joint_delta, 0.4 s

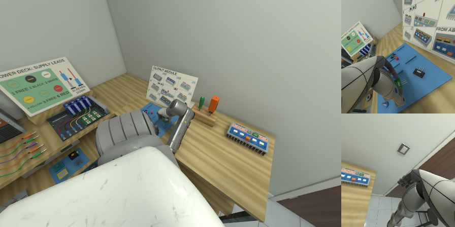R joints 94 49 -59 108 -109 96 -104, 560 -47 405, 0 0 -100, 100 0 0, 104, tips 9 -10 133, 25 112 135, 7 113 135, -11 113 131. L joints 4 3 33 117 -40 -110 66, 305 577 51, 1 4 -100, 43 -90 -3, 16, tips 16 -28 122, 17 -73 123, 7 -47 72, -11 -45 64. Torso joints 759. Base. Head 63 45. Camera 92 74 661, 32 63 -70, 89 -46 0

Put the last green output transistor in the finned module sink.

L497514436576543490398485t501490498i502510496m500499497r500498497 B500500500
